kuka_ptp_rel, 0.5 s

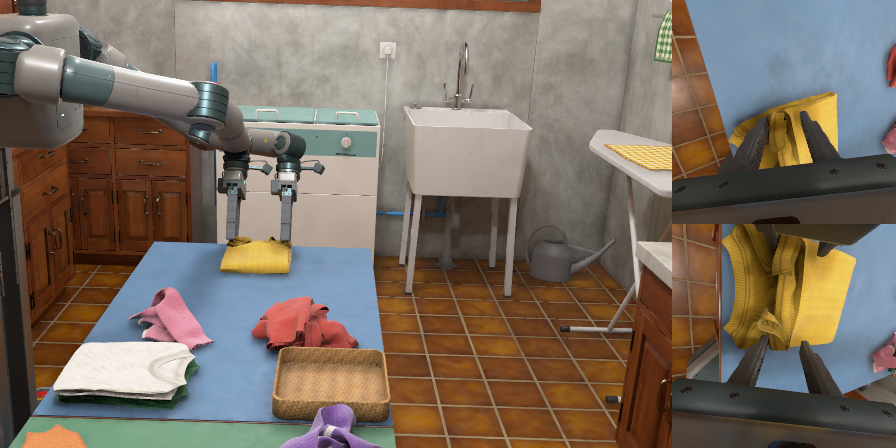R joints 80 -15 -117 72 -93 94 -91, 509 76 827, 0 -50 -87, 0 -87 50, 52. L joints 50 28 -58 82 -104 74 41, 650 79 826, 0 -50 -87, 0 -87 50, 52. Torso joints 772. Base. Camera 765 -1866 1476, 1 95 -30, 100 0 3

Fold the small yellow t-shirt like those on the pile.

R: PTP_REL {A1 0.82, A2 5.12, A3 2.47, A4 6.99, A5 -2.06, A6 -6.01, A7 1.89}
L: PTP_REL {A1 2.92, A2 -1.54, A3 -3.79, A4 0.97, A5 -5.06, A6 4.35, A7 5.61}
